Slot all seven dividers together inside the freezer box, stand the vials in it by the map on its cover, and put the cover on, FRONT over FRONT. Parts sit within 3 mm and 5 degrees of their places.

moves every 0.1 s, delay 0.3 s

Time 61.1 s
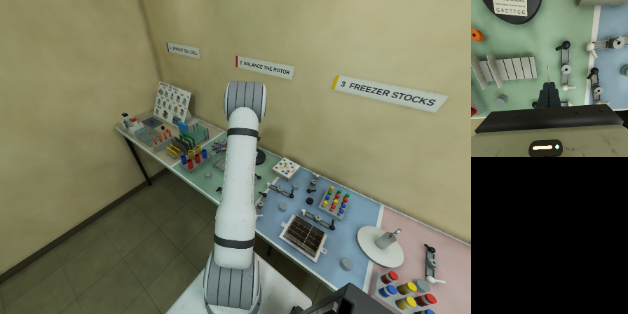C541 R512674417499600500579501438000e504549353

R537500455
R536500455
R536500455
R537500455
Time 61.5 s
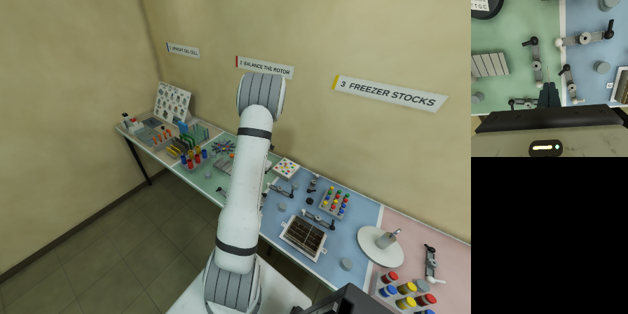C541 R527674399499600500579501438000e512542344

R537500455
R537500455
R536500455
R537500455
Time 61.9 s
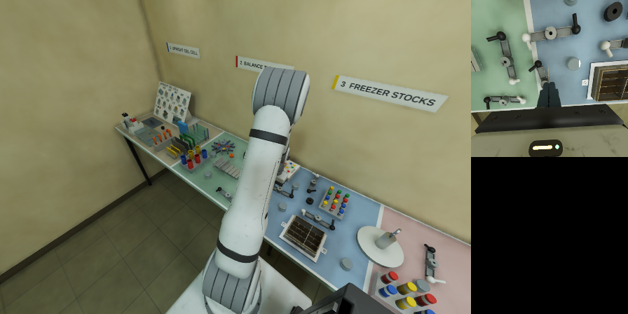C541 R542674381499600500579501438000e520537335

R537500455
R537502455
R536504457499501499500
R532512462
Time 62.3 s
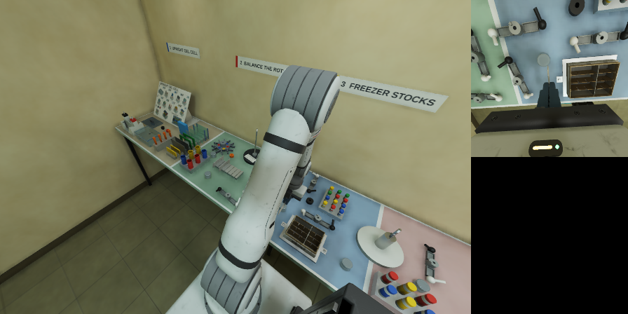C541 R557674363499600500579501438000e528534326

R526520469
R516522480
R508518491
R502510498
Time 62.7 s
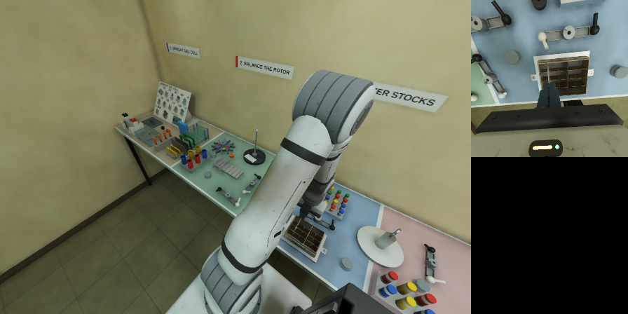C541 R570677347500600500578500438000e537535319

hold
hold
hold
hold
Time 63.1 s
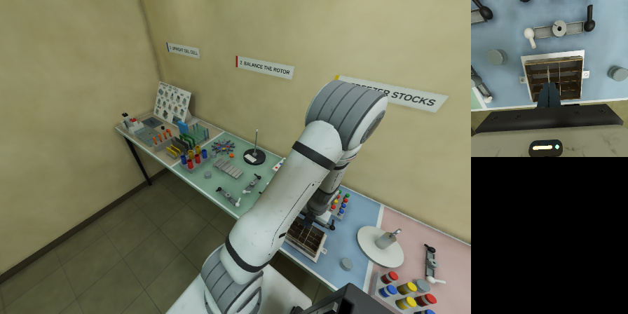C541 R573683343500600500578500438000e544539319

R501503501
R501507501500499500500
R501511501
R500512501
R500513500
